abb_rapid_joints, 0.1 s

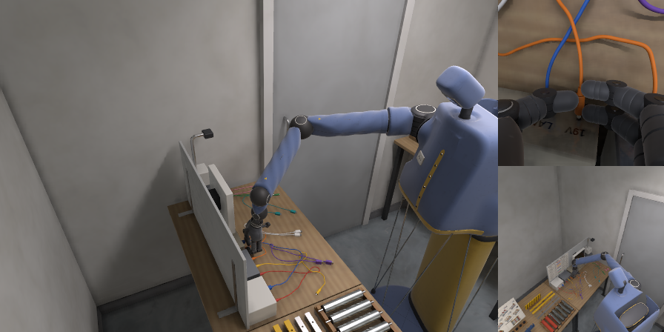R joints 87 14 -112 73 -69 -10 39, 918 -62 40, 19 -13 -97, -34 92 -19, 3, tips 0 -14 159, 15 9 160, -15 12 159. Torso joints 795. Base. Camera 974 1208 1389, -4 -83 -56, -100 7 -3
MoveAbsJ [86.8,14.2,-111.7,72.9,-68.6,-9.9,39.1], vmax, fine, tool0;
g_MoveTo 2.7;
Set_thumb [0.0,-14.4,159.2];
Set_index [15.2,9.3,159.9];
Set_middle [-15.2,12.3,159.3];
Set_torso [794.9];
Set_base [0.0,0.0,0.0];

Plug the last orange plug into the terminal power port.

MoveAbsJ [86.7,13.7,-111.7,71.8,-68.5,-9.6,38.5], vmax, fine, tool0;
g_MoveTo 0.0;
Set_thumb [0.0,2.6,147.1];
Set_index [15.2,-3.6,152.0];
Set_middle [-15.2,-2.7,150.4];
